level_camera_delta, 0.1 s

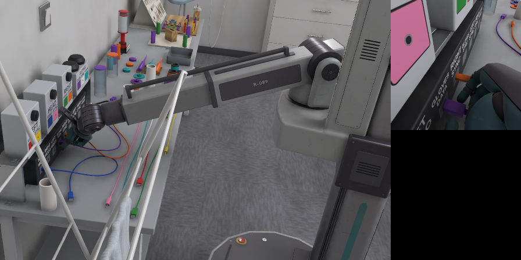R -371 843 1342, -58 81 -8, 7 15 99, 10, tips 17 27 105, 17 69 105, 6 35 85, -8 30 75, -18 31 66. Base. Camera 874, 5 48 88, 99 -10 0

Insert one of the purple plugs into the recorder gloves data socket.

R504496501500500500499t501500499i500499500m500502502r499502505l500501505 B500500500
